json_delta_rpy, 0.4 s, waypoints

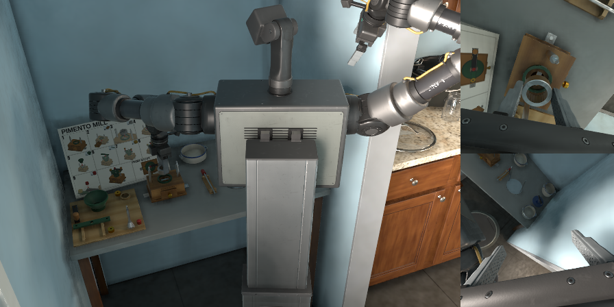R 219 -226 714, 52 20 -83, 85 -22 48, 110. L 425 452 124, -1 0 -100, -85 -53 1, 47. Base. Camera -1101 55 1201, 83 6 -55, 6 -100 -3

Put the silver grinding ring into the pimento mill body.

{"right": {"position": {"x": -1.6, "y": 0.8, "z": 0.3}}, "left": {"position": {"x": -1.4, "y": 1.0, "z": -17.9}, "rotation": {"roll": -0.1, "pitch": -0.4, "yaw": 0.0}, "grip": 0.34}, "base": {"forward": -0.1, "left": 0.0, "turn_left": 0.0}}
